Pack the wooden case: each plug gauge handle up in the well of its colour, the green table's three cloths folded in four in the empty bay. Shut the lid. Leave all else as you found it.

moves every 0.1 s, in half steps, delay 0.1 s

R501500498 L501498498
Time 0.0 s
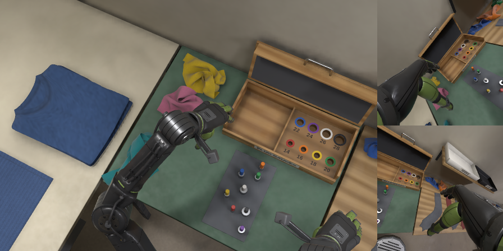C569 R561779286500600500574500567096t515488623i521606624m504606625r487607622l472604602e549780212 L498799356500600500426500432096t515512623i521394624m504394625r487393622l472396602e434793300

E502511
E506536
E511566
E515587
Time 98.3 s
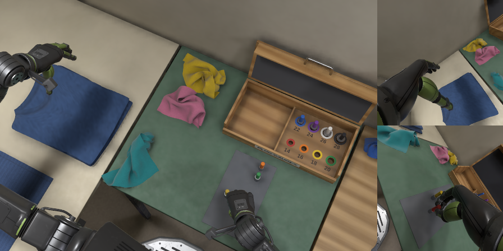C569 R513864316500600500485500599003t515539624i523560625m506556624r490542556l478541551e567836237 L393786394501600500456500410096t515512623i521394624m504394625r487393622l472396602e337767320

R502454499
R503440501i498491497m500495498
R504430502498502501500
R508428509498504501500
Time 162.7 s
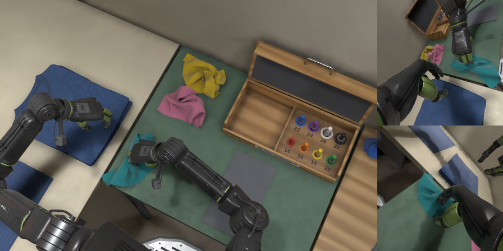C569 R441873354499600500404499528036t515521624i523572625m506572625r491540566l478539559e522832301 L408841377500600500405500468035t515478625i524429625m507428625r490460566l478461560e337820321

R494498499e494486509
R499498498502500499500
R501498497
R501498497500500500500
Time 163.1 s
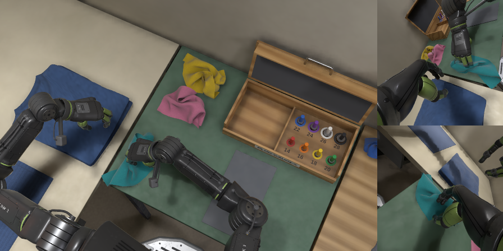C569 R439873355500600500404500528036t515521624i523572625m507572625r491540566l478539559e522829303 L408841377500600500405500468035t515478625i524429625m507428625r490460566l478461560e337820321

hold
hold
R501500497
R501502497e501492504
R501506497e502486506
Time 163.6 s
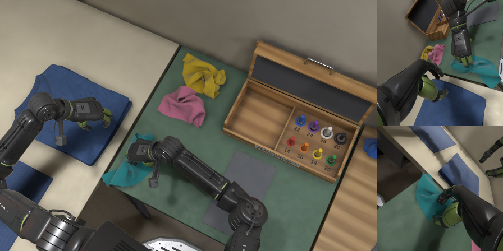C569 R439874355500600500404500528036t515521624i523572625m507572625r491540566l478539559e521829303 L408841377500600500405500468035t515478625i524429625m507428625r490460566l478461560e337820321

R503508498e502488506
R503508498e501492504
R502508499e498494504
R502508499e499488506
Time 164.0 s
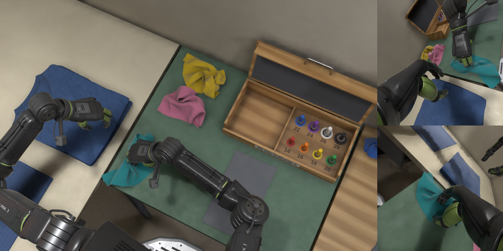C569 R439876355500600500404500528036t515521624i523572625m507572625r491540566l478539559e522827304 L408841377500600500405500468035t515478625i524429625m507428625r490460566l478461560e337820322

R501508497e498492504
R502508496e497500502
R501508497
R501508497
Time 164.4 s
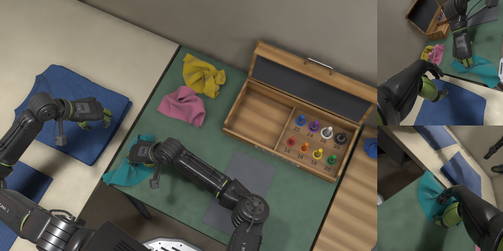C569 R439878355500600500404500528036t515521624i523572625m507572625r491540566l478539559e523825304 L408841377500600500405500468035t515478625i524429625m507428625r490460566l478461560e337820321

R501498497
hold
hold
Rm499500500
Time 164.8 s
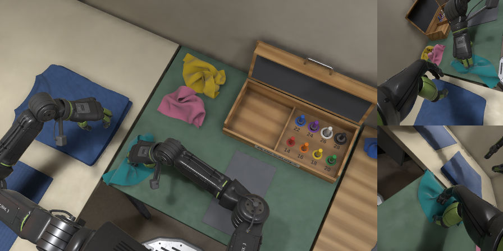C569 R439878355500600500404500528036t515521624i523571625m507572625r491540566l478539559e523825304 L408841377500600500405500468035t515478625i524429625m507428625r490460566l478461560e337820322

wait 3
R502500499i501501501
R502502499
R502504496
R502506496m501501500
R502506496499500498500
Ri500502500
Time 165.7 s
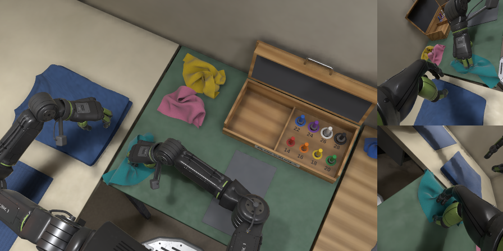C569 R439878355499600500404499528035t515521624i524571626m506572625r491540566l478539559e523826304 L408841377500600500405500468035t515478625i524429625m507428625r490460566l478461560e337820322

hold
hold
R502506496
Rm500500501
Ri500502501
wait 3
Ri500503500
R502506496500500500500
R502506496501500502500m499501500
R502506496
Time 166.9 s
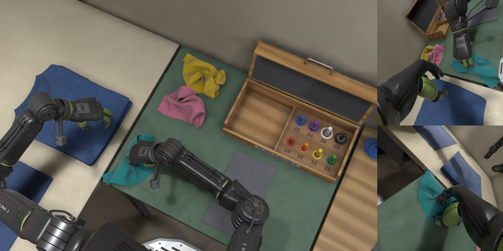C569 R439878355499600500404499528035t515521624i523571625m506572625r491540566l478539559e523826304 L408841377500600500405500468035t515478625i524429625m507428625r490460566l478461560e337820322

hold
Ri501502501
Ri501502500
Rt500504500i500498500m501498500r500501499
Rt501508499i500496499m500496499r500500497l501500497
hold
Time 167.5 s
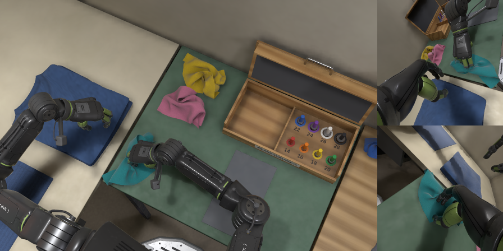C569 R439878355498600501404498528035t515522624i524572625m506572625r491540566l478539559e523826304 L408841377500600500405500468035t515478625i524429625m507428625r490460566l478461560e337820322

Rt500506499m500497499r500500497
Rt500502500m500499500r500500497l500500498
Rt500500501i500499500l500501498
Rt500501500r499501498
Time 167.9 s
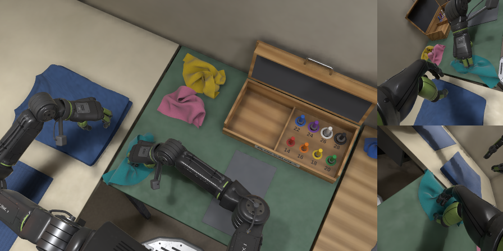C569 R439878355498600501404498528028t515526623i524570625m506568624r491540562l479539556e523826304 L408841377500600500405500468035t515478625i524429625m507428625r490460566l478461560e337820322

Rt501512497i499493499m500494498
Rt502525492i498487497m500488496
Rt504532487i498483495m500485494r500501498l500501498
R503504498i499486496m500488496r500501497
R502502499t502513494i499490497m500492497l500501498
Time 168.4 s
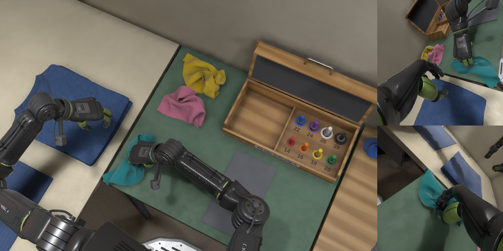C569 R439879355498600500404498528000t517547618i522559622m506558621r490541560l479540554e523827304 L408841377500600500405500468035t515478625i524429625m507428625r490460566l478461560e337820322

R502504496t501508497i499492498m499494499r500501498l500501498
Rt500506498i499493498m499495499r500501498
Rt500503500i500495500m500497501
R503506498t499498502i500498501m500500502r500501499
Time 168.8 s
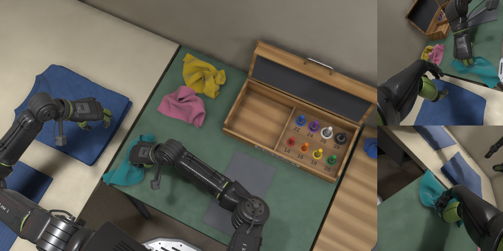C569 R439879355498600501404498528000t517548618i522556622m506554621r490542557l478542552e523827303 L408841377500600500405500468035t515478625i524429625m507428625r490460566l478461560e337820322

Rt499495503i500500501m500501502
Rt499494503i500500501
Rt499494502i501501501m500502501
R503508498499500498500t500494502r500500501l501499501
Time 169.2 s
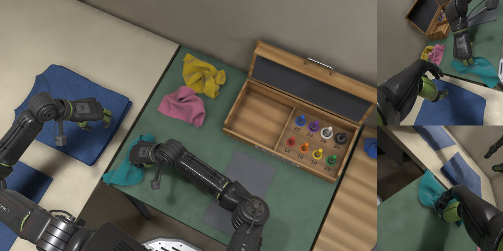C569 R439879355498600501404497528000t516544621i522555623m506555623r490543556l478542551e523827303 L408841377500600500405500468035t515478625i524429625m507428625r490460566l478461560e337820322

R505508497t500494502i501502501m501502501r500499502l501499502
R504506495r500499504l501499503
Rt499494502i501503501m500502501r500499504l500499503
Rt499494502r500499504l500499503
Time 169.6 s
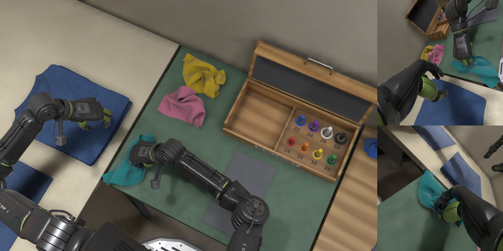C569 R439879355498600500404498528000t516542622i523555624m506556624r490542559l479541554e523827304 L408841377500600500405500468035t515478625i524429625m507428625r490460566l478461560e337820322

Rm500502501l500499503
Rt499493502r500499502
Ri500503501r500499502
Rt499495502m500501501l500500501
Rt500506499i499497500m500496499
Rt502517493i499491497m499490496r500501498l501500498
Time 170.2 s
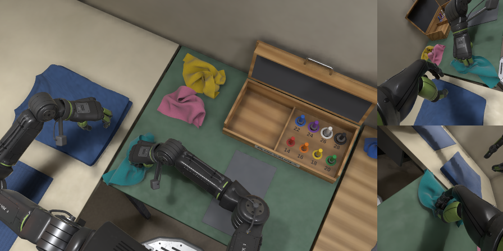C569 R439879355498600500404498528000t516541622i523556624m506556624r490540564l478540557e523827304 L408841377500600500405500468035t515478625i524429625m507428625r490460566l478461560e337820322

Rt504527486i498486495m499486493r500500497
Ri498486494m499487493
Rr500500497l500501498
Rt503520489l500501498
